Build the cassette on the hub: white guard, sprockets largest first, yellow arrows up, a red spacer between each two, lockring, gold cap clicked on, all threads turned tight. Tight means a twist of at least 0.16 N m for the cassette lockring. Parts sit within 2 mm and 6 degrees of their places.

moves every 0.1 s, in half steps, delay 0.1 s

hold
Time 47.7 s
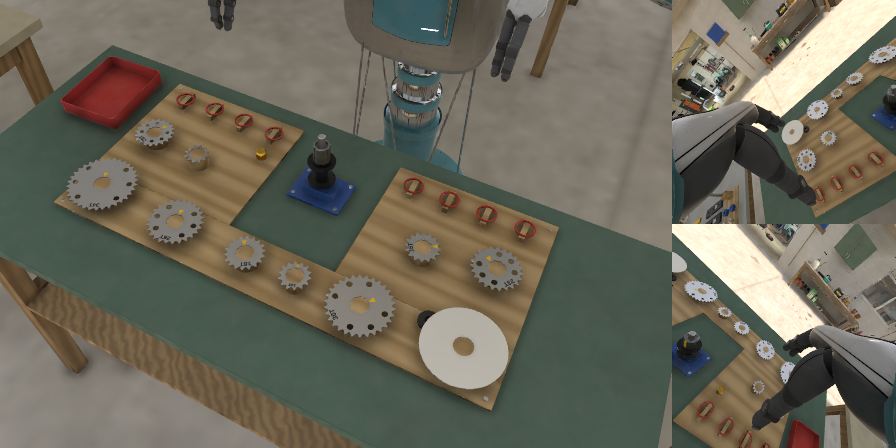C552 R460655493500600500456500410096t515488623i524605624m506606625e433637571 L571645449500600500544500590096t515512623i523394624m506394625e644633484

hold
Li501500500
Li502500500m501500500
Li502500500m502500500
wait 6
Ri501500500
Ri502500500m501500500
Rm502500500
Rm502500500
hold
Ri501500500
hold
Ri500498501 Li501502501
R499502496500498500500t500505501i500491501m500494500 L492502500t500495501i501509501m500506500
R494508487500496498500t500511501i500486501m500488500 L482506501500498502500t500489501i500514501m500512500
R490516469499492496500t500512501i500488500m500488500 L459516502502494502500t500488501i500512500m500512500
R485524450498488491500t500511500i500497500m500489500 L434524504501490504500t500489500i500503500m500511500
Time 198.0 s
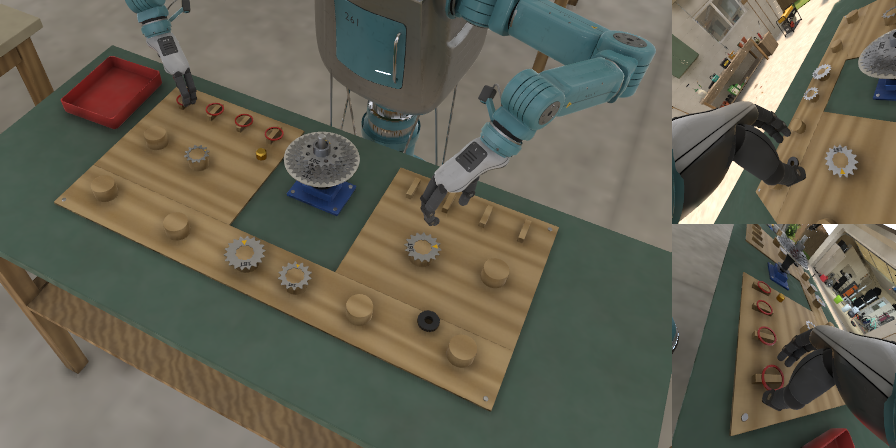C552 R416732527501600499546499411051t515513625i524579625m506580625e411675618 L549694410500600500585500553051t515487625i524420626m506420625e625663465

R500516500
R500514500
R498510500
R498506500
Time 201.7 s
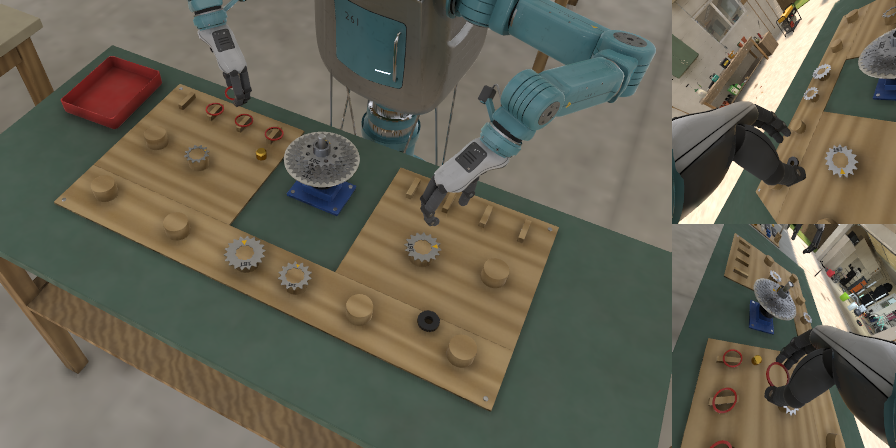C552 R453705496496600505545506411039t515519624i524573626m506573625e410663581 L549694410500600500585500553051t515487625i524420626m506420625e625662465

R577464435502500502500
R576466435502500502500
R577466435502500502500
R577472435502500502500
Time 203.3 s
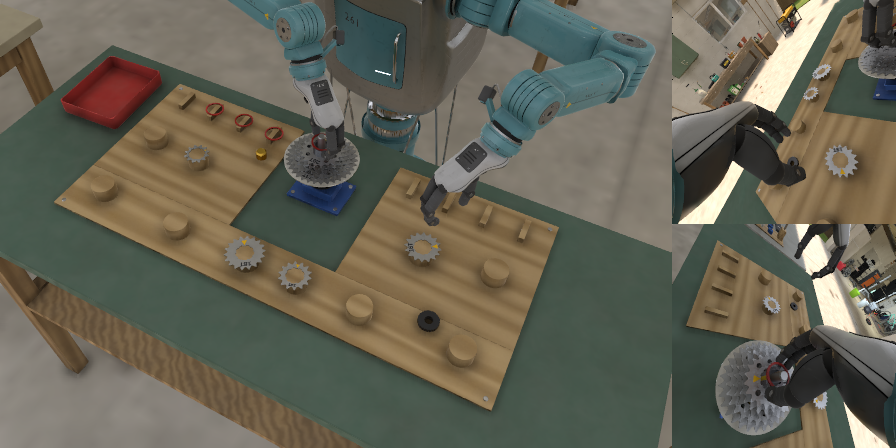C552 R497705460490599510545514412039t515519624i524573626m506573625e447656533 L549694410500600500585500553051t515487625i524420626m506420625e625663465

hold
R500504500
R500506500
R500508500
R500506502
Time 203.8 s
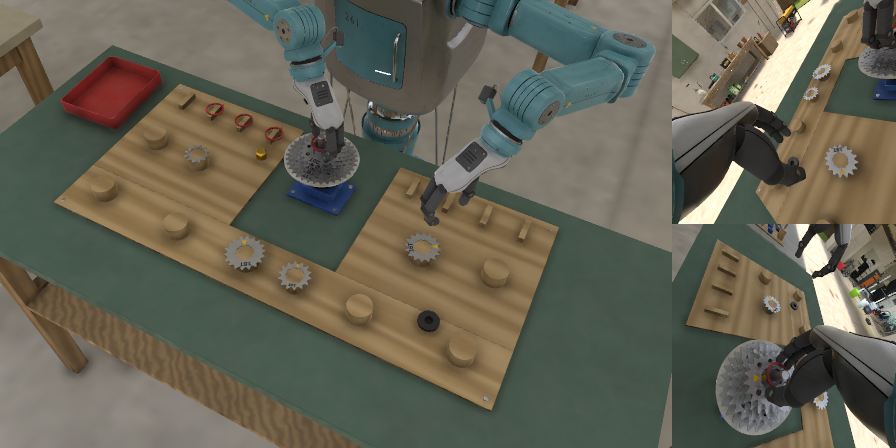C552 R497706460490599510545514412039t515519624i524573626m506573625e447656533 L549694410500600500585500553051t515487625i524420626m506420625e625663465

hold
R497500504498500498500
R497502504491500492500
R497502506484500487500
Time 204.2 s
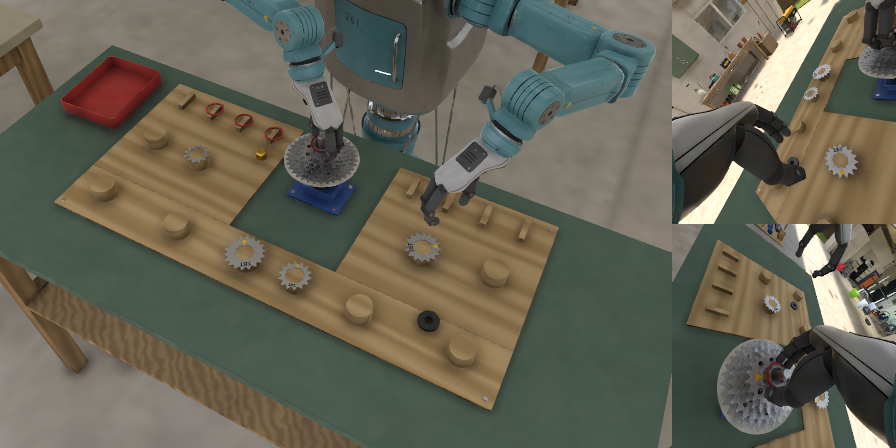C552 R496706460492599508545510411039t515519624i524573626m506573625e444657535 L549694410500600500585500553051t515487625i524420626m506420625e625663465

R495502503483500484500
R495504503487500485500
R498510502492500490500
R500512500t500501500
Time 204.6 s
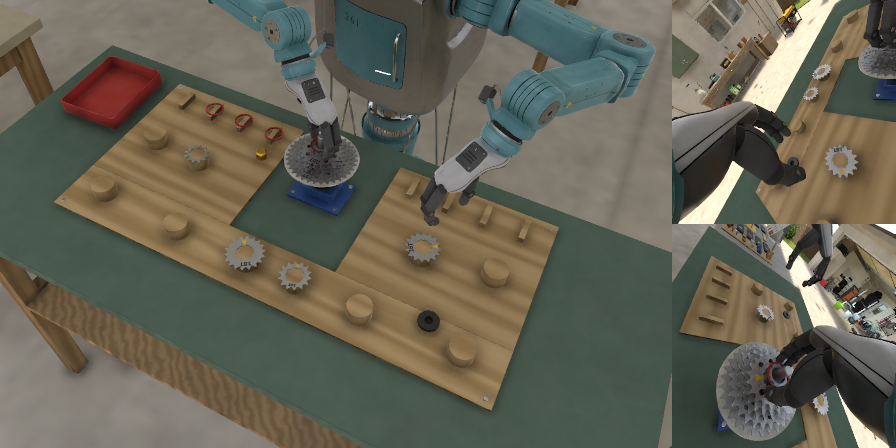C552 R496707460502600497545497411039t515520624i524573626m506573626e438661539 L549694410500600500585500553051t515487625i524420626m506420625e625663465

Ri500499500m500499500
Rt500499500i500501500m500501500
Rt500499500i500502500m500502500
Rt500498500i500503500m500503500
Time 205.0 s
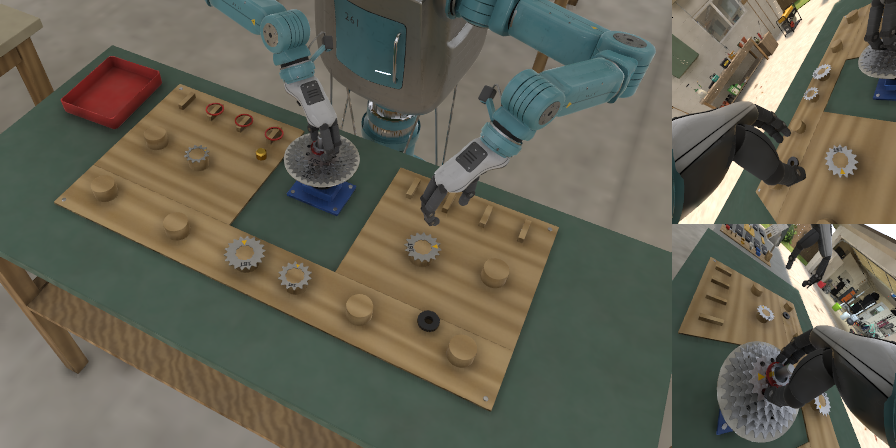C552 R496708460502600497545497411041t515519624i524574626m506574626e438662539 L549694410500600500585500553051t515487625i524420626m506420625e625663465

Rt500497500i500503500m500503500
Rt500495500i500506500m500505500
Ri500504500
R500502500t500498500
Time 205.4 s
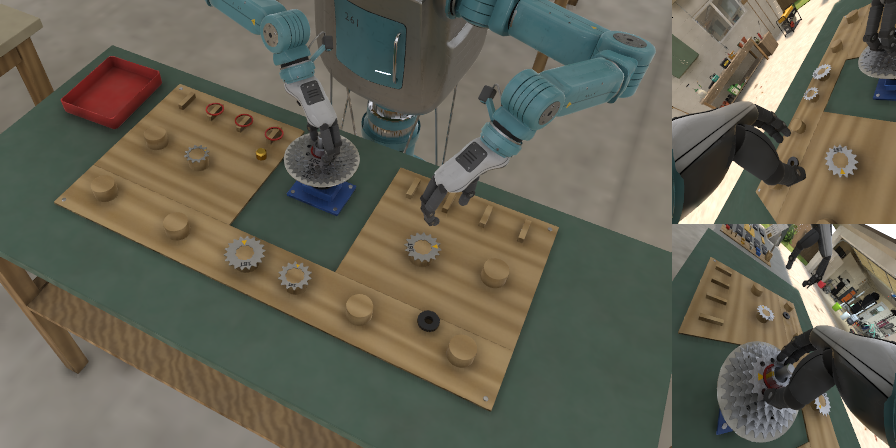C552 R496708460502600497545497411050t515515624i524579626m506579626e438662539 L549694410500600500585500553051t515487625i524420626m506420625e625663465

hold
hold
hold
R500482500 L482506501500498500500t500505500i499495500m500495500
R500462502500498500500 L457514502500496500500t500510500i499489500m500489500
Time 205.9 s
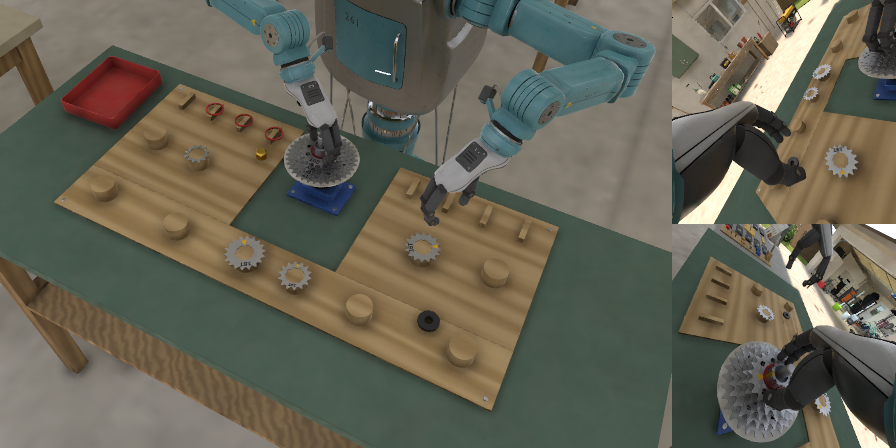C552 R496708460502600497545497411051t515514624i524580626m506580626e438662539 L549694410500600500585500553051t515487625i524420626m506420625e625663465

R490442508500496500500 L422526505500492500500t500515500i500485500m500485500
R478432518502496500500 L393534506500488502500t500513500i500487500m500487500
R455448542502494500500e462472540 L376540509498486502500t500508499
R433476565500494500500e437488563 L370542508498484500500i500497499
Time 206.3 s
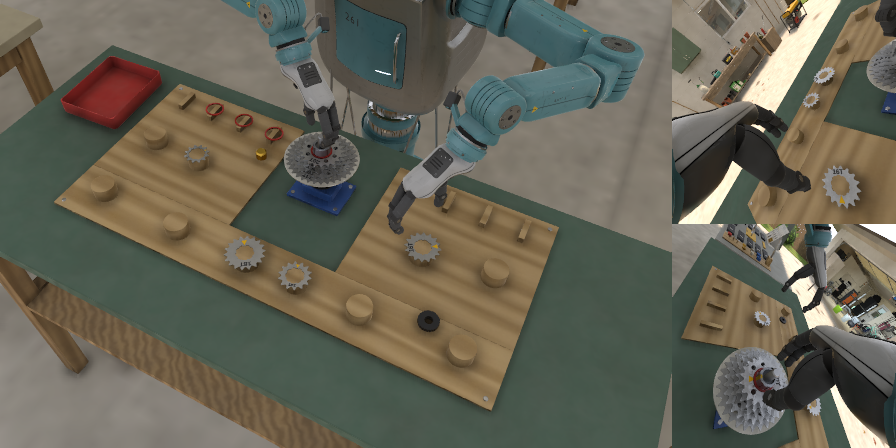C552 R493696463502600498548497412051t515514624i524580626m506580626e434656543 L530700410500600500581500559084t515503625i524403626m506404626e611661457

R416500578500494500500e426508579 L368542507498484502500
R409514584502494500500e425520592 L368544507498484502500
R411530585502494500500e433528595 L368544507500484502500
R413542583502494500500e442534599 L368542507500486502500e372504488
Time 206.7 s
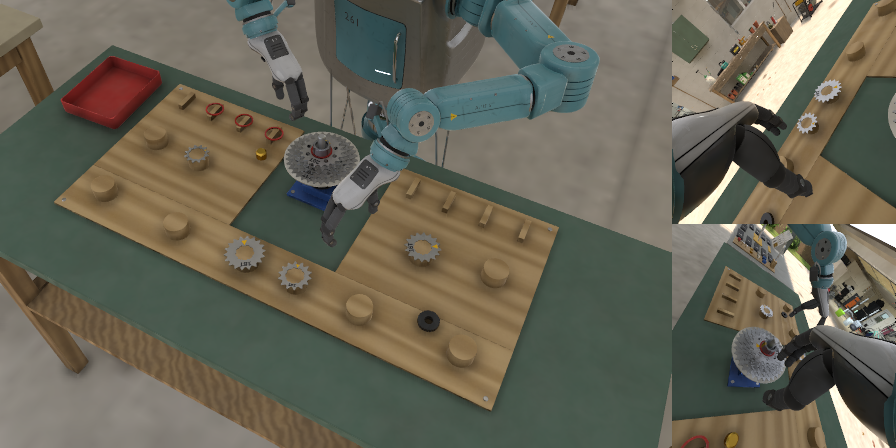C552 R478695477502600497551497414051t515514624i524580626m506580626e422657557 L506708412500600499575501567087t515504624i524402625m506402625e594660451

R413554581502494500500e453540599 L368544507498486502500e368508499
R416556580502494500500e462540601 L370542508498484502500e365516513
R418560580502494500500e473538601 L375546507498484502500e365528525
R418558580502494500500e481532600 L387546505498486502500e373532537
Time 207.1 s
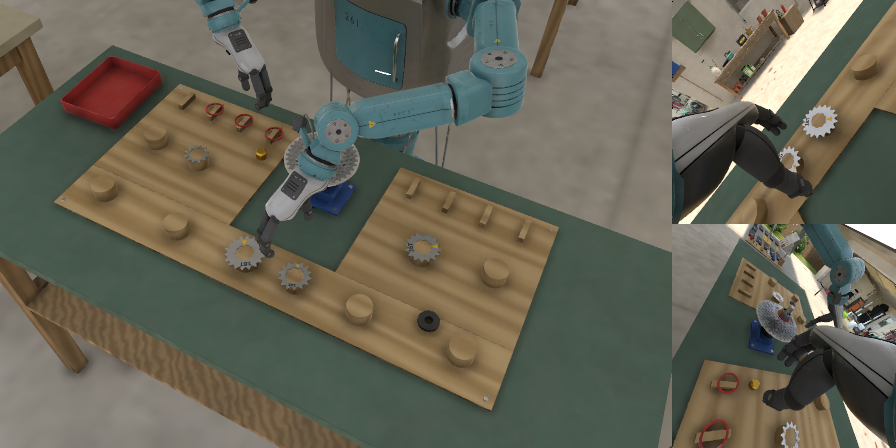C552 R457707497502600498555497417051t515514624i524580626m506580626e409667584 L474719414499600500566501575087t515504624i524402625m506402625e558663452

R418558580502494500500 L424546504498492502500
R421558574502494502500 L461540501498496502500
R433564565502494502500 L488524498
R448570549
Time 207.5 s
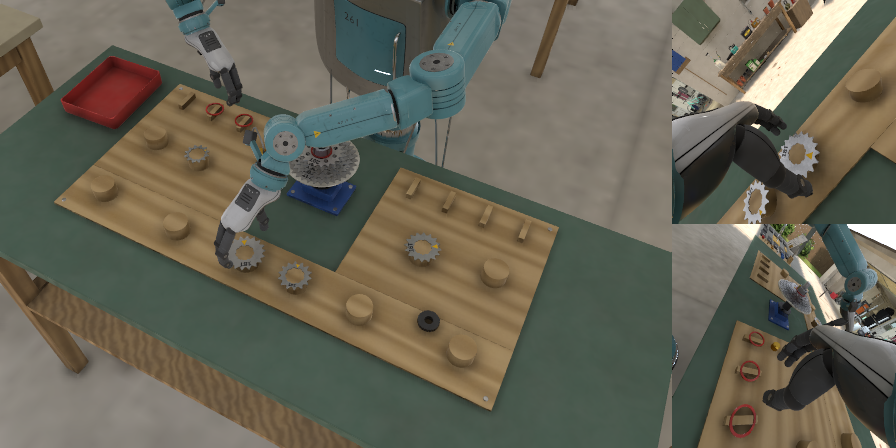C552 R441718512501600498558498419051t515514624i524580626m506580626e408672600 L461727415499600499562501579087t515504624i524402625m506402625e546668456

R468562529502498500500 L500502498
R488544512
R498524502
hold
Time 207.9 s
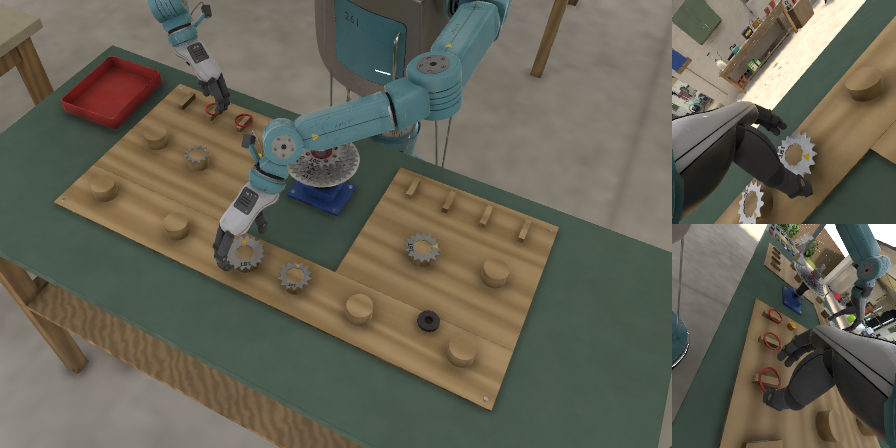C552 R434731519501600499560499420051t515514624i524580626m506580626e409677607 L460728414499600498562502579087t515504624i524402625m506402625e545669457

hold
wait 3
L502500498
hold
hold
